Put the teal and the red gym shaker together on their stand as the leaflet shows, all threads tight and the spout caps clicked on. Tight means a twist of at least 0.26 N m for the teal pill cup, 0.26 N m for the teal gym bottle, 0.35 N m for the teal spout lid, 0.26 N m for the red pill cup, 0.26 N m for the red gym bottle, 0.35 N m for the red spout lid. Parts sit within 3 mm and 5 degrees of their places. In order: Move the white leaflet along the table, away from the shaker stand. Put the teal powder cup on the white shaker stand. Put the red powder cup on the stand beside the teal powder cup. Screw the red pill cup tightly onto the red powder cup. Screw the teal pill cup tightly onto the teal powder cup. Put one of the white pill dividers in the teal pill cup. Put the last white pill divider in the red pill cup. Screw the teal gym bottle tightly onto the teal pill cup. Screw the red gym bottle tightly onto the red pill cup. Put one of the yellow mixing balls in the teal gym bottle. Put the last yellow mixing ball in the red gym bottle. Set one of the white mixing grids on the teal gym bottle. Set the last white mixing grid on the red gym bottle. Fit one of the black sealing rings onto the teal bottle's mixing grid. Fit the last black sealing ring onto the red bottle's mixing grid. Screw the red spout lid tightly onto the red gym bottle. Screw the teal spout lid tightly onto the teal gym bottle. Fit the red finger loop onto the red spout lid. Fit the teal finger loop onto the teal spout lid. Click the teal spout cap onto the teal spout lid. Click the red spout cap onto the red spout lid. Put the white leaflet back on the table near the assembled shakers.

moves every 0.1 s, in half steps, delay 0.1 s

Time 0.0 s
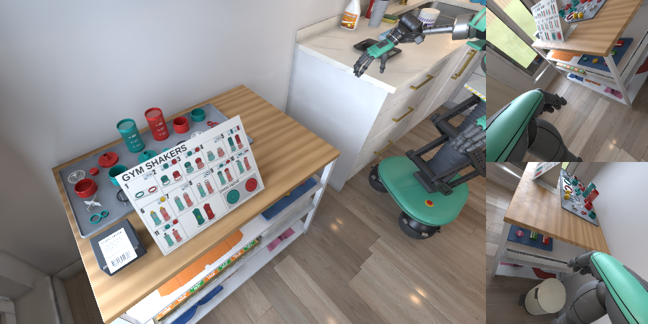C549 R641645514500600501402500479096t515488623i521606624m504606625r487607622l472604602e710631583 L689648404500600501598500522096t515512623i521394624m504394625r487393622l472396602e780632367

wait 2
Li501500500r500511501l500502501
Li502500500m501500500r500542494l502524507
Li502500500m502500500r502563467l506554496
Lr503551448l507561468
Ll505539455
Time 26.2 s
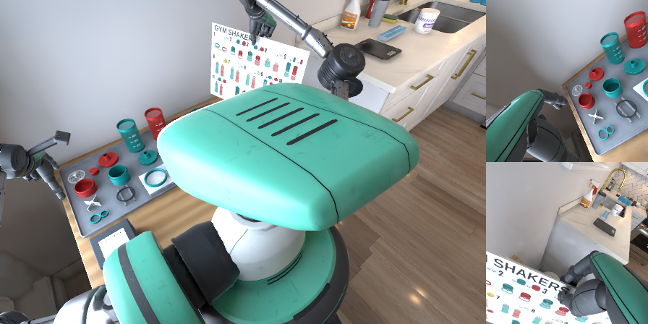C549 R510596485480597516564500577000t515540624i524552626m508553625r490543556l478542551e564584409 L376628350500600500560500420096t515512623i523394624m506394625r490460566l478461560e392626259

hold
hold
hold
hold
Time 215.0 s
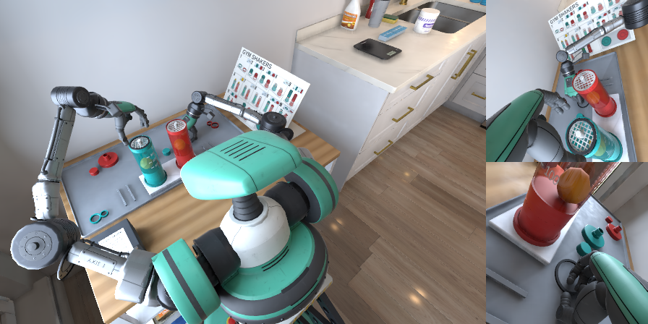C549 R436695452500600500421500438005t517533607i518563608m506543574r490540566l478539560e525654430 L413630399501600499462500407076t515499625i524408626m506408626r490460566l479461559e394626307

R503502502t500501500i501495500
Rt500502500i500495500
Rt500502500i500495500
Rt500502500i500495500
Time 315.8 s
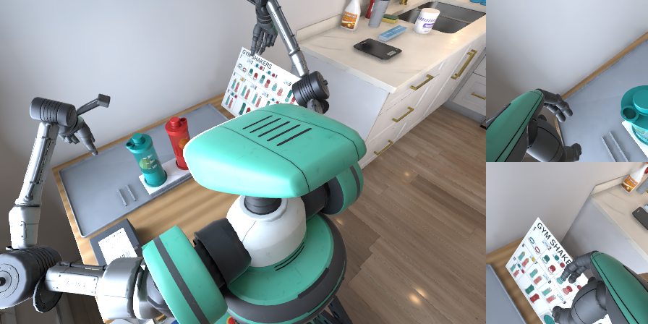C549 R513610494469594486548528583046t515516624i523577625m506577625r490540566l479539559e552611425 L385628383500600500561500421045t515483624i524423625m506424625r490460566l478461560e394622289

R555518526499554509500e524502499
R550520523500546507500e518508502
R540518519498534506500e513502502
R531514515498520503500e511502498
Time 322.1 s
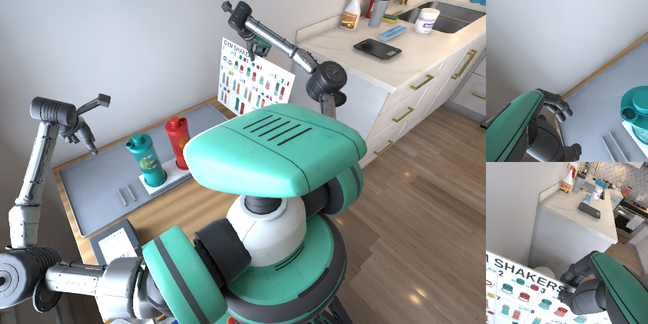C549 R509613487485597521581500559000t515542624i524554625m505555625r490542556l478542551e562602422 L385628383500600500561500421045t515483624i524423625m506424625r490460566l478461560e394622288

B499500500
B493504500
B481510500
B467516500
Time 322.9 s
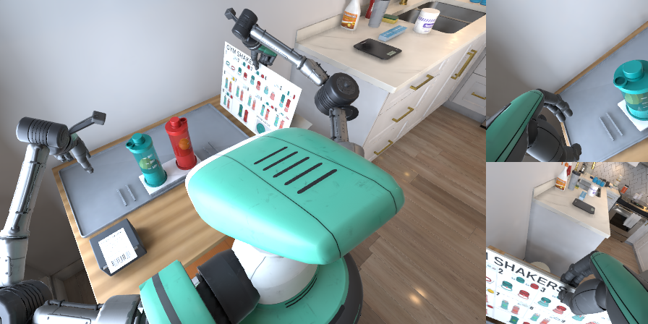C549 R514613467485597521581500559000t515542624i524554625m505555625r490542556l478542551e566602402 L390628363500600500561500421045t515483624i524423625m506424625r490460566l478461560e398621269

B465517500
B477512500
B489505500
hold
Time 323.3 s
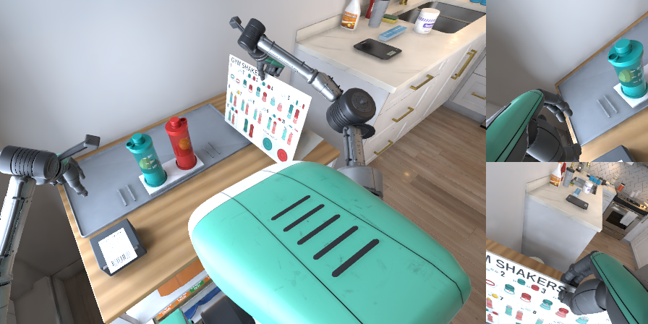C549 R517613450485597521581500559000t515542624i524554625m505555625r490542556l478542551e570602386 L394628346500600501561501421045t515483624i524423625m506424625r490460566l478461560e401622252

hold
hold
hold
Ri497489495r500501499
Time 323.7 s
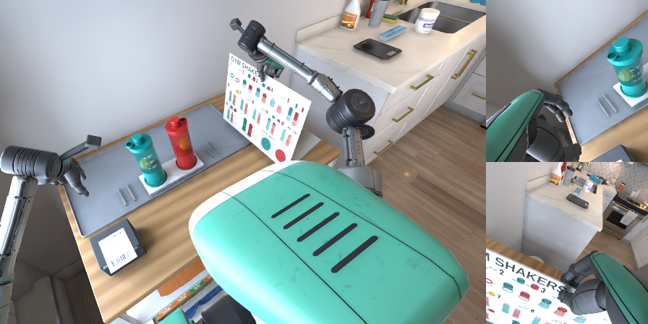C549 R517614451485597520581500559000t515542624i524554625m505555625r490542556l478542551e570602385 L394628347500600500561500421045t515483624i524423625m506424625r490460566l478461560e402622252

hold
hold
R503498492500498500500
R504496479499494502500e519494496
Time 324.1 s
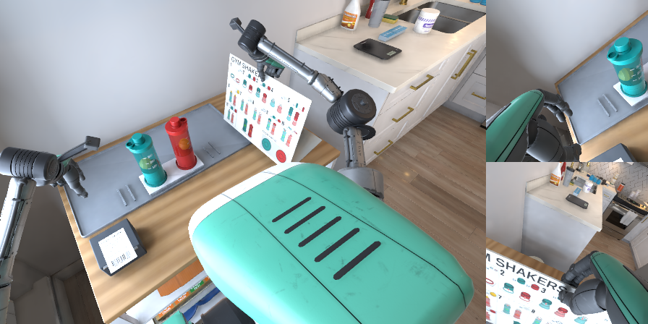C549 R517613450485597521581500559000t515542624i523555625m505555625r490543556l478542551e570602385 L394628346500600500561500421045t515483624i524423625m506424625r490460566l478461560e402622251

R506494461499490502500e535488490
R509494446500486500500e546490487
R510498433500480500500e556492484
R508498422498476499500e557496482
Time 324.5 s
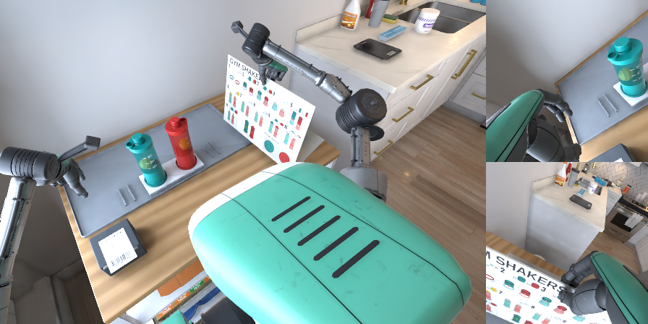C549 R518613443483597520577500564000t515542624i523554625m505555625r490543556l478542551e577601383 L394628346500600500561500421045t515483624i524423625m506424625r490460566l478461560e402622252

R507498412498472499500e555500481
R505496405498470499500e554502480
R502498398497466501500e547508483
R497498395497462501500e539510485
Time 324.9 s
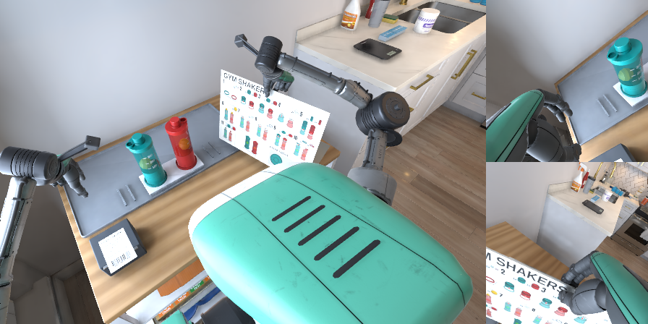C549 R520613424480597516562500578000t515542624i523554625m505554625r490543556l478542551e590601379 L394628346500600500561500421045t515483624i524423625m506424625r490460566l478461560e402622252

R488496397498460499500e529506488
R482496400498460499500e520504491
R475496403498458499500e512498493
R467498407498456499500e503492495
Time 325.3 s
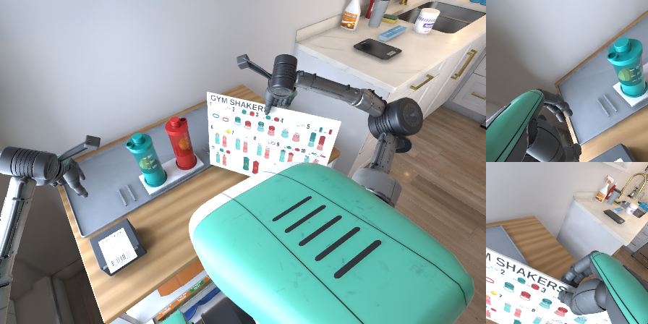C549 R517613402476597510537500593000t515542624i523555625m505554625r490543556l478542551e596602376 L394628346500600500561500421045t515483624i524423625m506424625r490460566l478461560e402621252

R459496416497456501500
R452498423497456501500
R444498432498456499500
R437496440498458499500
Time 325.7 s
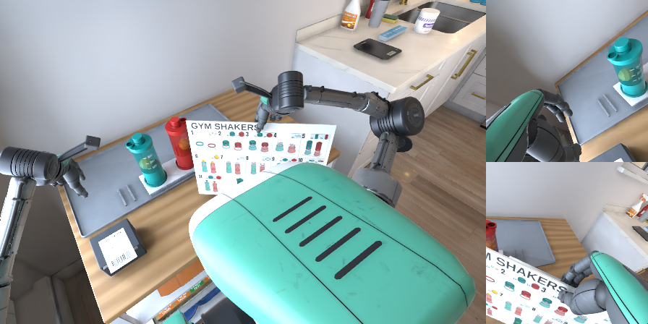C549 R509614383474597502506500600000t515542624i523555625m505554625r490543556l478542551e595600376 L394628346500600500561500421045t515483624i524423625m506424625r490460566l478461560e402621251

R430496447497458501500e464478508
R426498456499460502500e461480508
R425496465499462502500e457484510
R425496472499464502500e453486510
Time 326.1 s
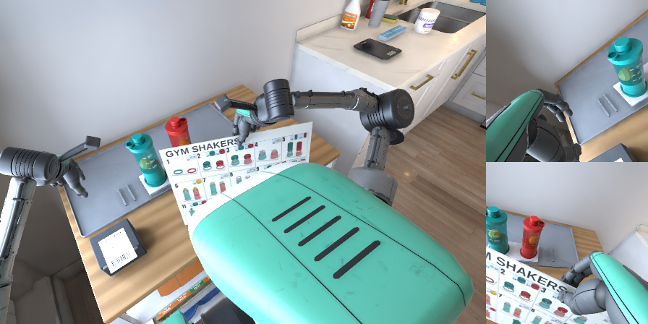C549 R494614371476597494476500597000t515542624i523555625m505554625r490543556l478542551e587596378 L394628346500600500561500421045t515483624i524423625m506424625r490460566l478461560e402622252

R427498481499468502500
R429502485499472502500t502519492m500490494
R436508489499476502500
R445512493499480502500
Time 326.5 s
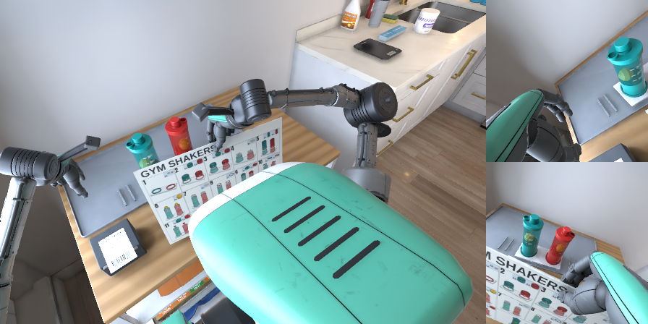C549 R479614366479597487453501588000t515542624i523554625m505554625r490543556l478542551e577593380 L394628346500600500561500421045t515483624i524423625m506424625r490460566l478461560e402622252

R459516497501484503500
R469518499501490503500
R478522507496496499500
R482522517493498496500
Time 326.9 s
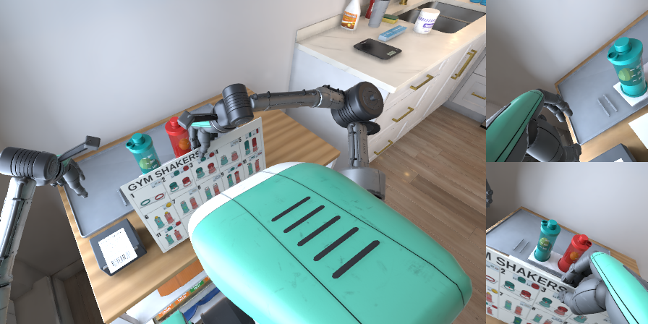C549 R469618365480597485443501582000t515542624i523554625m505554625r490543556l478542551e570595382 L394628346500600500561500421045t515483624i524423625m506424625r490460566l478461560e402622252

R479522525490498493500e482508505
R475520531488500492500e476504504
R470518538486500488500e466506504
R468516541484500487500e459508504
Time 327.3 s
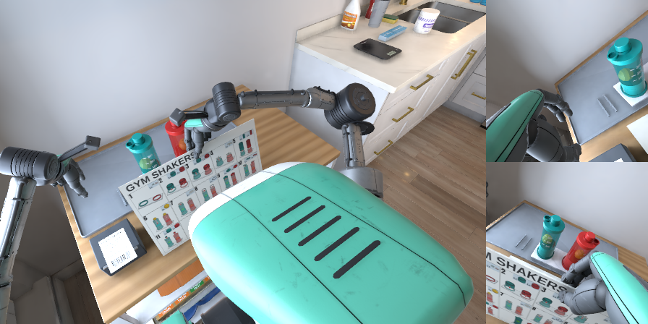C549 R465623370485596477442510581000t515542624i523554625m505554625r490543556l478542551e566596383 L394628346500600500561500421045t515483624i524423625m506424625r490460566l478461560e402621251

R468518541484502487500e456506502
R469520540484502487500
R473522535486500488500
R477522528487500491500
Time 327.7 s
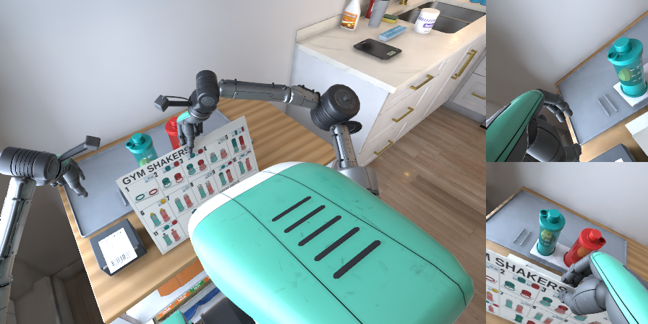C549 R458627379494594466444526579000t515542624i523554625m505555625r490543556l478542551e557598384 L394628346500600500561500421045t515483624i524423625m506424625r490460566l478461560e402621251

R485518519490500493500
R491512511496500495500
R495508504499500497500
hold
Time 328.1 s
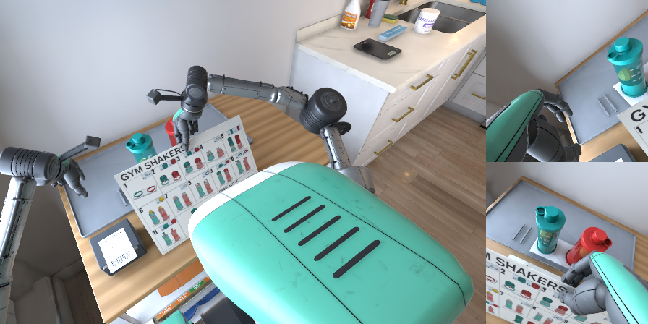C549 R454630384499591459446534577000t515542624i523554625m505554624r490543556l478542551e551600384 L394628346500600500561500421045t515483624i524423625m506424625r490460566l478461560e402621251

R502500497500500500500
hold
R500498500
hold
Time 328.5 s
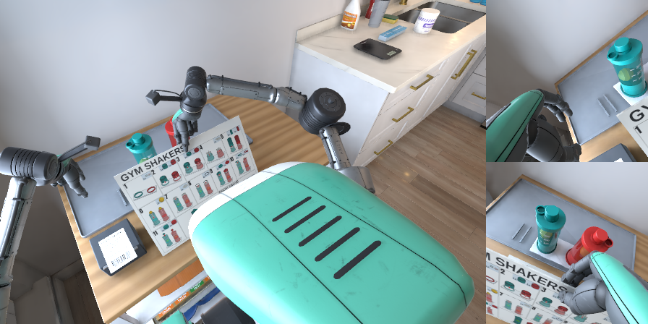C549 R454631384500591458446535577000t515542624i523554625m505554624r490543556l478542551e550600384 L394628346500600500561500421045t515483624i524423625m506424625r490460566l478461560e402621251

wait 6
Rt502517492m500491495
Rt501508497i499495498m500495498
Rt500499500i500501500m499500500
Rm500501500
Rt500499500i500502500m500502500
Rt500498500i500502500m500502500
Rt500497500i500503500m500503500
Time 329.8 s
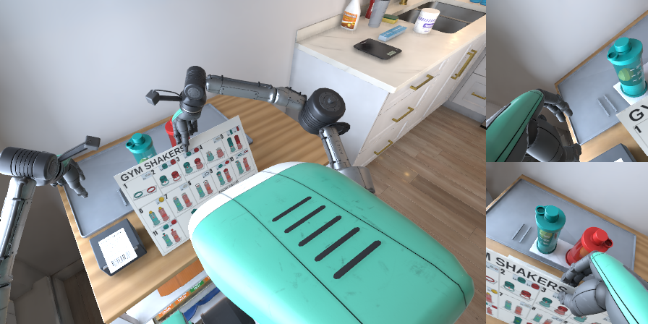C549 R454631384500591459446535577002t514540624i523557625m506557625r490543556l478542551e550600384 L394628346500600500561500421045t515483624i524423625m506424625r490460566l478461560e402621251

Rt500490500i500509500m500509500r500499502l500500502
R500500500t500485500i501514500m501514500r500498506l500499503
Rt501481500i501517500m501517500r500499505
Rt501485500r500497504l501498505
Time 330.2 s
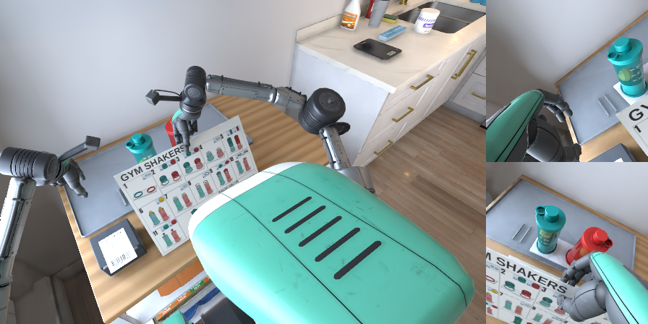C549 R454631384500591459446535577019t514531624i523565625m506565625r490542558l478541553e550600384 L394628346500600500561500421045t515483624i524423625m506424625r490460566l478461560e402621251

Rr500498504l500499503
Rl500500503
Rl500500502
Rr500500502
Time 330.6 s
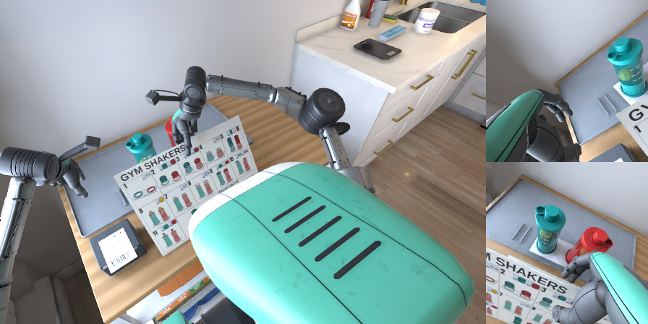C549 R454631384500591459446535577045t515517624i524577625m506577625r490539564l478540557e550600384 L394628346500600500561500421045t515483624i524423625m506424625r490460566l478461560e402621251

R501490498r500501501
R502476497r500501501l501500501
R502460497r500501501
R501452498l500499501
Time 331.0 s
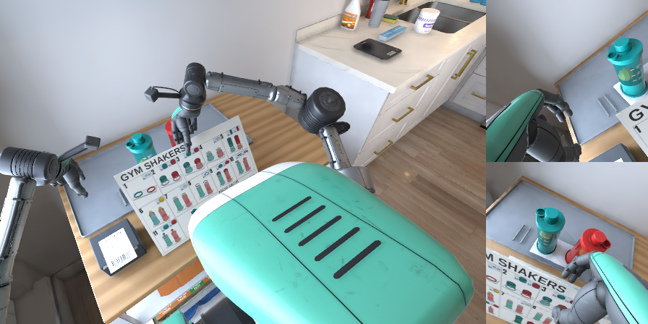C549 R454628384500591459446535577046t515516624i524577625m506577625r490540565l479540559e550600383 L394628346500600500561500421045t515483624i524423625m506424625r490460566l478461560e402621251

R500452500
R498454499
R500464500
R501476498
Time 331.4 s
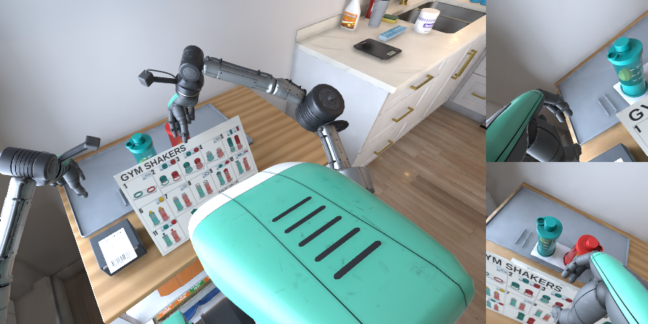C549 R454618384500591459446535577046t515516624i524577625m506577625r490540566l478539560e547596381 L394628346500600500561500421045t515483624i524423625m506424625r490460566l478461560e402621251

R501484498
hold
hold
hold
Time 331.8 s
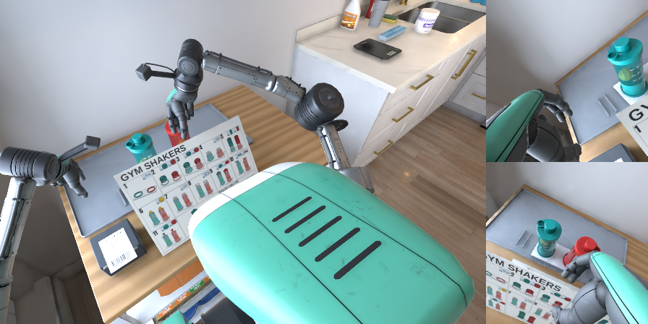C549 R454615383500591459446535577046t515516624i524577625m506577625r490540566l478539560e546595381 L394628346500600500561500421045t515483624i524423625m506424625r490460566l478461560e402621251

hold
hold
hold
hold
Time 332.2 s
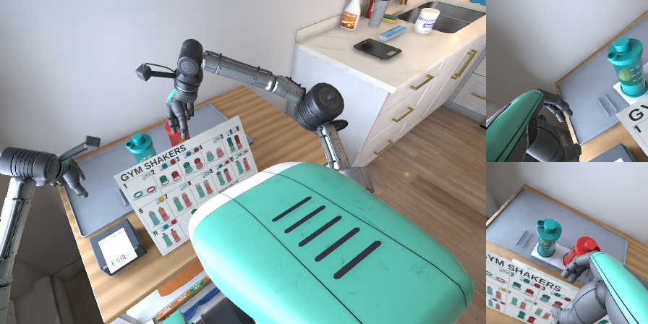C549 R454615384500591459446535577046t515516624i524577625m506577625r490540566l478539560e546595381 L394628346500600500561500421045t515483624i524423625m506424625r490460566l478461560e402621251

hold
hold
hold
hold
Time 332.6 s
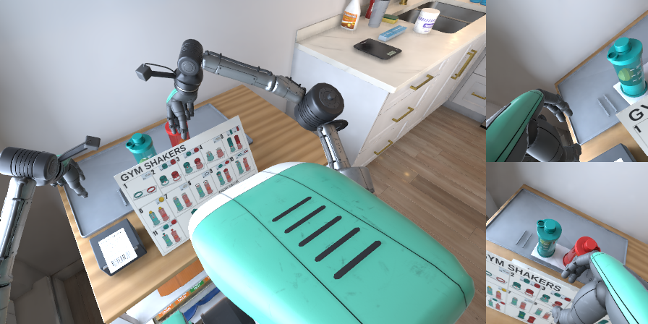C549 R454615384500591459446535577046t515516624i524577625m506577625r490540566l478539560e546595381 L394628346500600500561500421045t515483624i524423625m506424625r490460566l478461560e402621251

done
